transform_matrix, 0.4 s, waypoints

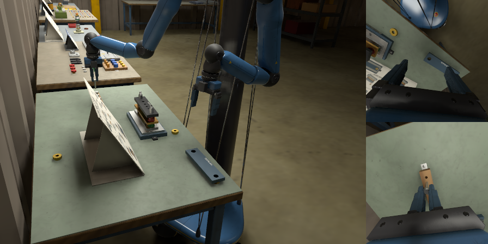R 231 -671 122, 0 0 -100, -84 54 0, 14. L 294 114 201, 11 -5 -99, 6 100 -4, 94. Base. Camera 1257 710 691, -73 -52 -44, -60 79 5
right matrix: -0.544 -0.839 -0.003 0.231 -0.839 0.544 -0.001 -0.671 0.002 0.002 -1.000 0.122; gripper: 0.014
left matrix: -0.992 0.062 0.113 0.294 0.057 0.997 -0.051 0.114 -0.116 -0.044 -0.992 0.201; gripper: 0.094
base: 0.000 0.000 0.000

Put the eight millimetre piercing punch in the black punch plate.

right matrix: -0.545 -0.839 0.003 0.269 -0.839 0.545 -0.004 -0.605 0.002 -0.005 -1.000 0.162; gripper: 0.000
left matrix: -0.992 0.062 0.113 0.294 0.057 0.997 -0.052 0.114 -0.116 -0.045 -0.992 0.201
